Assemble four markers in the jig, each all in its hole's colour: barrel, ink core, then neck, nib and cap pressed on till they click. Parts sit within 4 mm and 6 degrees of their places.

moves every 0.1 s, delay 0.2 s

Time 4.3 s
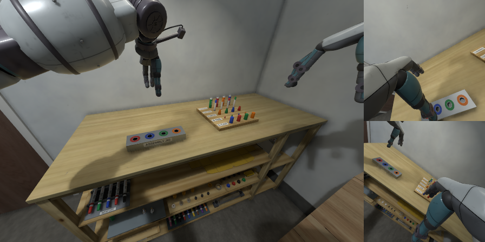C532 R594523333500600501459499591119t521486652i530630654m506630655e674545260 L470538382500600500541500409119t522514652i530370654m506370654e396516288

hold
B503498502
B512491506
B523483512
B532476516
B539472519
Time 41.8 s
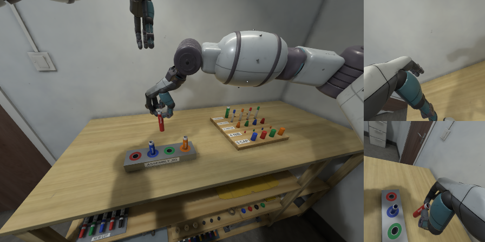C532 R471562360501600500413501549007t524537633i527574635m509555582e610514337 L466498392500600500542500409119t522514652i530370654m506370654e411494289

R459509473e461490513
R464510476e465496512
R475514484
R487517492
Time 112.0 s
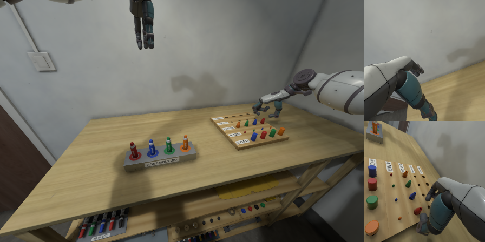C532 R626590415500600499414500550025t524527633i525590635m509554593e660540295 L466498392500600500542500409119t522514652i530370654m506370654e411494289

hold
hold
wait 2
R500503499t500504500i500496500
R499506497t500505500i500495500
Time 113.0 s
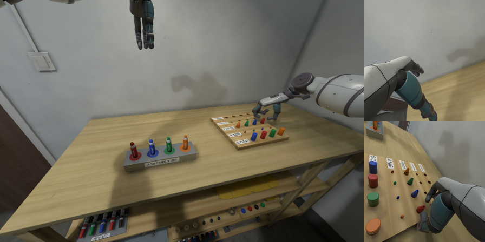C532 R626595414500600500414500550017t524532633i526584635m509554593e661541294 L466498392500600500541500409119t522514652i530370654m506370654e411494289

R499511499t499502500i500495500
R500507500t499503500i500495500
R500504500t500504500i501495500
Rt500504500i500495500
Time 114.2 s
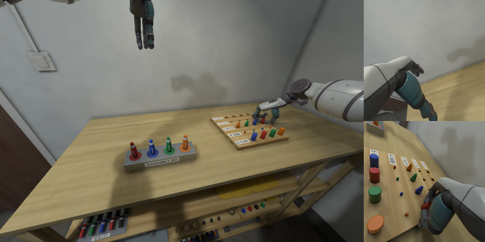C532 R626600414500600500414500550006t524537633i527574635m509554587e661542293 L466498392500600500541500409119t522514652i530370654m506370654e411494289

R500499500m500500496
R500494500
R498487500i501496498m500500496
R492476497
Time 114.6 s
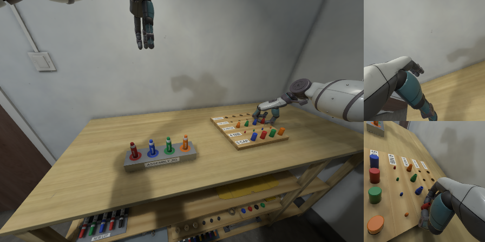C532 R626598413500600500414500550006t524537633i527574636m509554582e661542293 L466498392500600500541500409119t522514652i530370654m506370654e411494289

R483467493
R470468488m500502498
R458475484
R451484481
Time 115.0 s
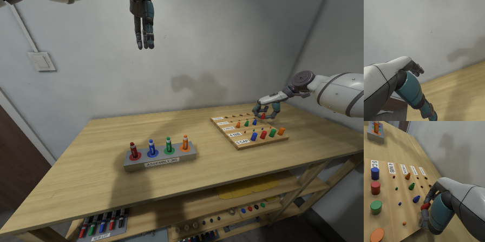C532 R618587411500600500414500550006t524537633i527573635m509555579e662542291 L466498392500600500541500409119t522514652i530370654m506370654e411494289

R449490480
R449494479
R449494479
R449494479
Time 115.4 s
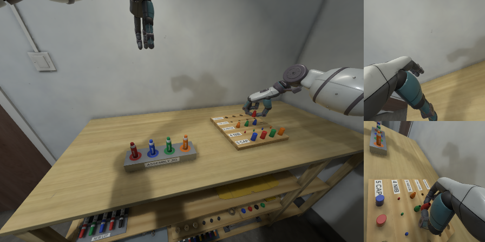C532 R597582402501600500414501551007t524537633i527573635m509556578e663543289 L466498392500600499541500409119t522514652i530370654m506370654e411494289

R448494479
R448495480
R449495480
R449495480
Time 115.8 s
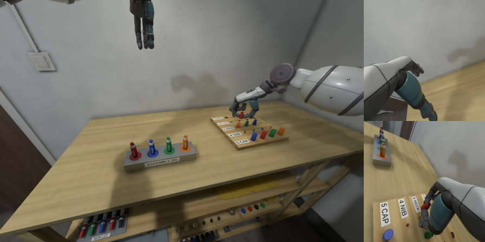C532 R574579393501600500414501551007t524537633i527573635m509556578e662541292 L466498392500600499542500409119t522514652i530370654m506370654e411494289

R449494479
R449494479e491489516
R449494480e488488518
R449495480e487487519
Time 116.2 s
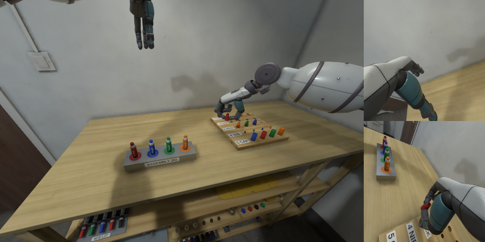C532 R552576385501600500414501551007t524537633i527573635m509556578e658535298 L466498392500600500541500409119t522514652i530370654m506370654e411494289

R449493480
R449494479
R449494479
R449494479
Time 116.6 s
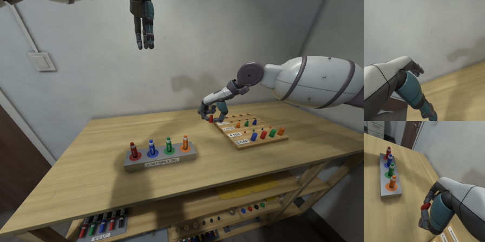C532 R530574376501600500414501551007t524537633i527573635m509556578e650528307 L466498392500600499542500409119t522514652i530370654m506370654e411494289

R449494480
R449494480e470478525
R449495479e467479525
R449495480e464479525
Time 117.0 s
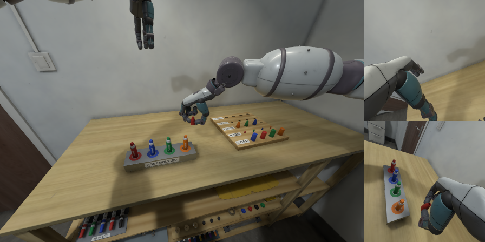C532 R505571366501600500414501551007t524537633i527573635m509556578e638517318 L466498392500600499542500409119t522514652i530370654m506370654e411494289

R448494480
R449494479
R449494479e456478521
R449494480e454481520
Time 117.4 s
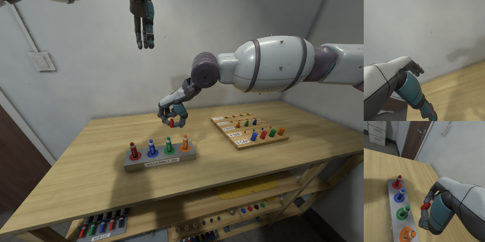C532 R482569357501600500414501550007t524537633i527573635m509556578e621507329 L466498392500600499542500409119t522514652i530370654m506370654e411494289

R449495480
R452497481
R458499483
R471506488e470495509
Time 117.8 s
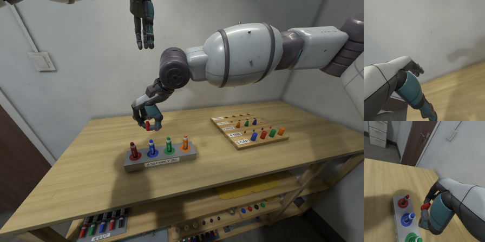C532 R463567349501600500414501550007t524537633i527573635m509556578e600497336 L466498392500600499541500409119t522514652i530370654m506370654e411494289

R484512493
R494512498
R499507500
hold
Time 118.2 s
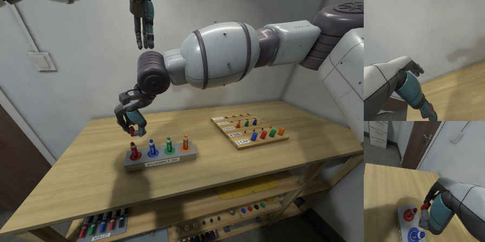C532 R454571346500600500414500551007t524537633i527573635m509556578e591496339 L466498392500600500541500409119t522514652i530370654m506370654e411494289

hold
hold
hold
hold
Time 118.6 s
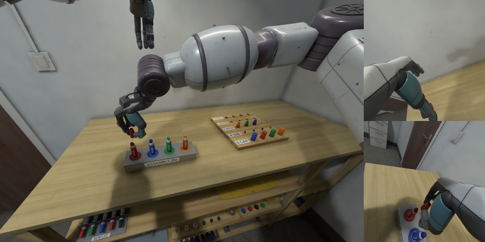C532 R454571346500600500414500550007t524537633i527573635m509556578e591497339 L466498392500600500541500409119t522514652i530370654m506370654e411494289

Rt502504499
hold
hold
R499502497
R498504494
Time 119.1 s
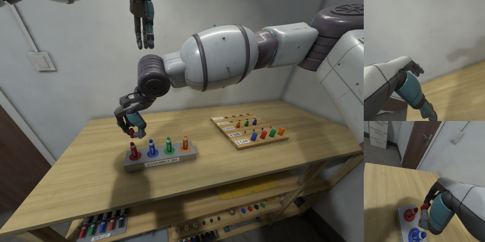C532 R454572346500600500414500550007t525537633i527573635m509556578e591497339 L466498392500600500541500409119t522514652i530370654m506370654e411494289

R498506493
R498508493
R498508494
R499507496
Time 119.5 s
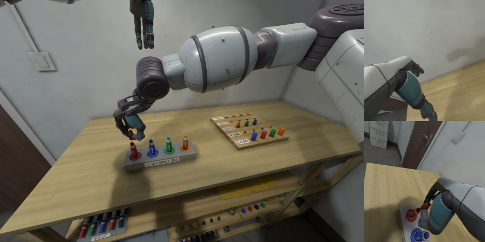C532 R453573344500600500414500550007t525537633i527573635m509556578e590497340 L466498392500600500541500409119t522514652i530370654m506370654e411494289

R500506498
R500507500
R500508501
R500508501
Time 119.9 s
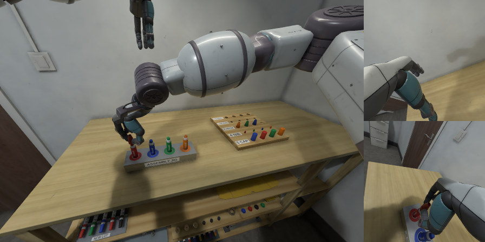C532 R453577342500600500414500550007t525537633i527573635m509556578e589498340 L466498392500600500541500409119t522514652i530370654m506370654e411494289

R500507500
R500505500
R500503500
Re500503501
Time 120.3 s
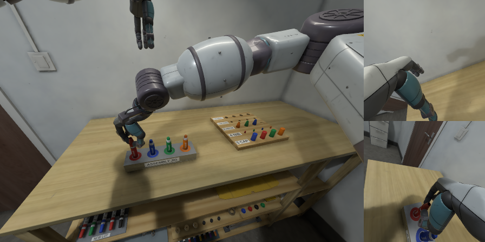C532 R453580342500600500414500550007t525537633i527573635m509556578e588499341 L466498392500600500541500409119t522514652i530370654m506370654e411494289

hold
hold
R500501500t500503499
R500502500t500501500i500499500
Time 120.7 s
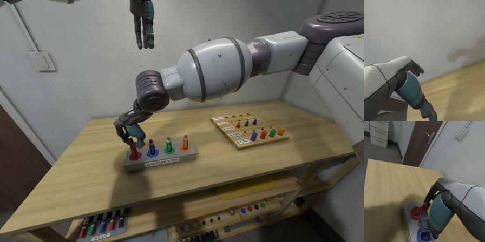C532 R453580342500600500414500550007t525537633i527573635m509556578e588499341 L466498392500600500541500409119t522514652i530370654m506370654e411494289

Rt500499500i500501500
hold
Rt500499500i500501500
R500499500t500499500i500501500
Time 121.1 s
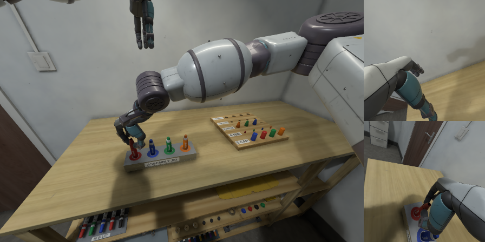C532 R453581342500600500414500550009t525536634i527574635m509556578e588500341 L466498392500600500541500409119t522514652i530370654m506370654e411494289

R500494500t500497500i499503500
R500489500t500494500i499508500m500499504
R500491500t500497500m500498509
Rt499500500m500498509
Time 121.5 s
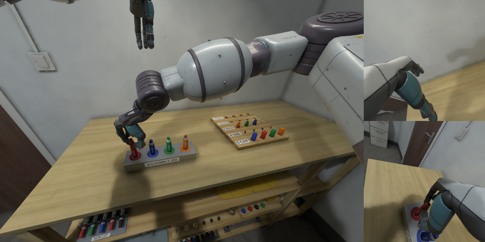C532 R453579342500600500414500550013t525534634i526577635m509556578e589498341 L466498392500600500541500409119t522514652i530370654m506370654e411494289

Rt499503500m500499508
Rm500500506
R500498500i500498500
R500490500t500504500i500495500
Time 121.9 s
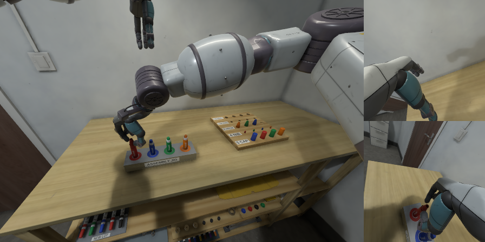C532 R453578342500600500414500550015t524533634i526583636m509554591e589498341 L466498392500600500541500409119t522514652i530370654m506370654e411494289

R500482500t500504500i500495500e503495497
R500483500t500504500i500495500m500500501
R501490500i501495500
R500495500t500502500i501495500
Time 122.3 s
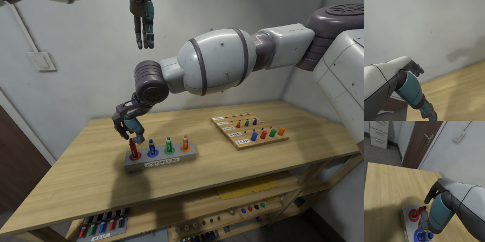C532 R453573342500600500414500550009t524536634i526578636m509554592e590496340 L466498392500600500541500409119t522514652i530370654m506370654e411494289

Rt500502500i501495500
R499499500t500503500i500495500
Rt500504500i500495500
R500501500t500505500i501495500
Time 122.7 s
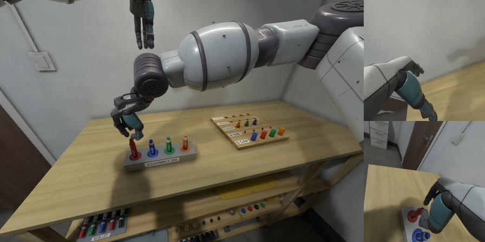C532 R453571342500600500414500550003t524539634i527572636m509554593e590495339 L466498392500600500541500409119t522514652i530370654m506370654e411494289

R501503500t500505500i501495500
R500506500t500505500
R500508500t500505499
R500509500t500505499
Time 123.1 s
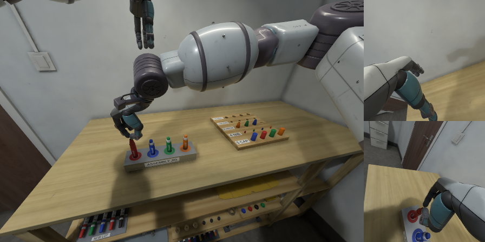C532 R453571342500600500414500550000t524545634i528566636m509554593e589496339 L466498392500600500541500409119t522514652i530370654m506370654e411494289

R500509500t500502500
R501511500t500502499i500498499m500500499
R501513500t501504498i501495498m500500496
R501514501t501506497i501494497
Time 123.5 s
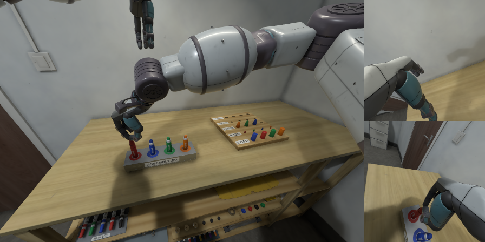C532 R453573342499600500414499550000t524548633i528565635m509554593e589496340 L466498392500600500541500409119t522514652i530370654m506370654e411494289

R501513501m500500496
R501513501m500500496
Rm500500496
Ri501494499m500500496
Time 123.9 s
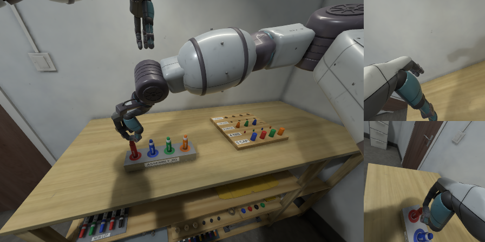C532 R453574343499600500414499550000t524548631i528564633m509554587e589497340 L466498392500600500541500409119t522514652i530370654m506370654e410495289

Rm500500496
R501510501t501505499i500495499
R501499501t501499501i499503501m500500501
R503487502t500488503i497516502m500500507e505496497
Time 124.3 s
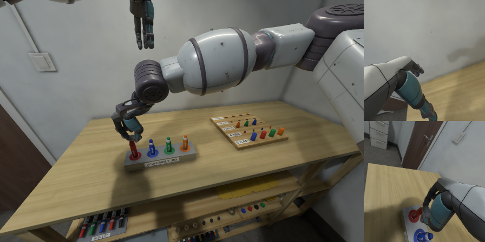C532 R453574343499600500414499550000t524548631i529563633m509554583e589497340 L466498392500600500541500409119t522514652i530370654m506370654e410495289

R512478506t501483500i497525501m500501506e516498494
R523476509t500482501i497521501m500500504
R536486514t500488501m500500505
R546498520t500494501
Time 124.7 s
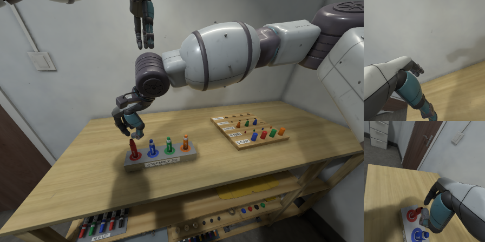C532 R458567344500600500414500550018t524532633i525586635m509555589e596496337 L466498392500600500542500409119t522514652i530370654m506370654e411494289

R550505523t500498500e550522485
R550507523e548525484
R550508522e546526482
R550506521
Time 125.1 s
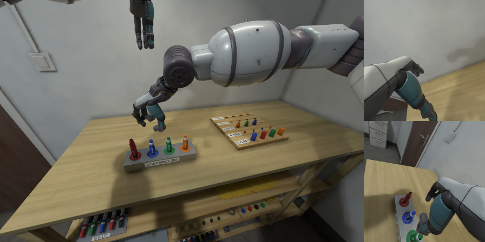C532 R476567352499600500414500550025t524527634i525590635m509554593e616504331 L466498392500600500541500409119t522514652i530370654m506370654e411494289

R550506521
R550506522
R550507523
R549507523e532526477
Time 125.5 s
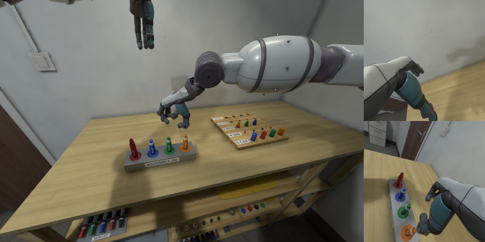C532 R498570362499600500414500550025t524527633i525590635m509554593e635514321 L466498392500600500541500409119t522514652i530370654m506370654e411495289

R549507522e529526477
R550507522e526525477
R550506522
R550507522
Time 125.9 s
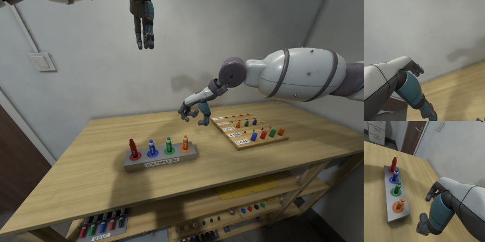C532 R522573372500600500414500550025t524527633i525590635m509554593e648525310 L466498392500600500541500409119t522514652i530370654m506370654e411495289

R550507522
R550507522
R549507522
R550507522
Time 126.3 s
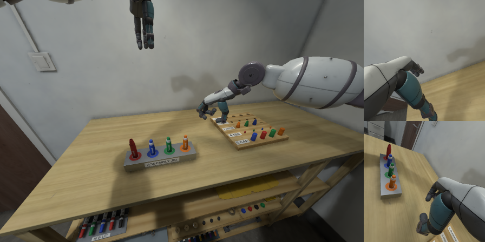C532 R544576382499600500414500550025t524527633i525590635m509554593e656534300 L466498392500600500541500409119t522514652i530370654m506370654e411495289

R550506523
R550506522
R550507522
R550507522
